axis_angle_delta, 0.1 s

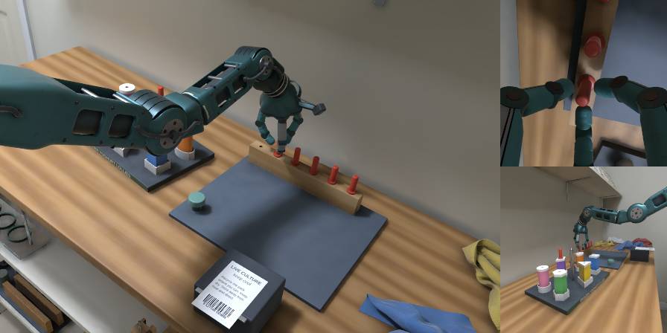R 731 -64 99, 13 -5 -99, -92 36 -14, 25, tips 0 -21 153, 18 11 152, -18 10 153. Base. Camera -79 -485 711, 68 41 -61, 58 -81 10

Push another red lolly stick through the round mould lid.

position: 0.0 0.0 -0.3; rotation: 0.56 -0.83 -0.01 0.1; gripper: 2.5; thumb: 0.0 0.0 0.0; index: 0.0 -0.1 0.0; middle: 0.0 0.0 0.0
base: 0.0 0.0 0.0
